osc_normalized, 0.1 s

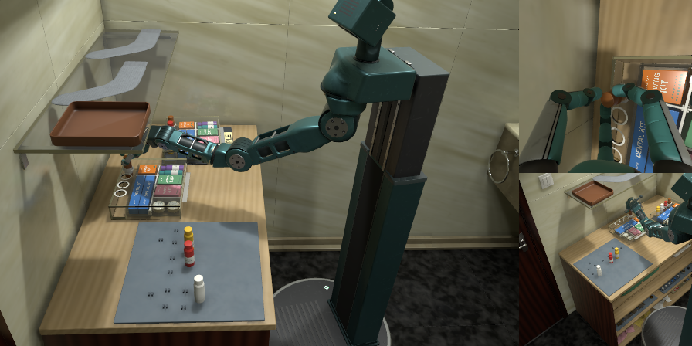R 703 -417 114, 47 -40 -79, -59 53 -62, 21, tips 0 -15 150, 18 11 151, -18 10 152. Base. Camera 592 1033 1014, -22 -79 -57, -97 24 4

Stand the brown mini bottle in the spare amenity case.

[0.000, 0.000, -0.015, 0.000, 0.000, 0.000, 0.92, 0.000, 0.000, 0.000, 0.000, 0.000, 0.000, 0.000, 0.000, 0.000, 0.000, 0.000, 0.000]
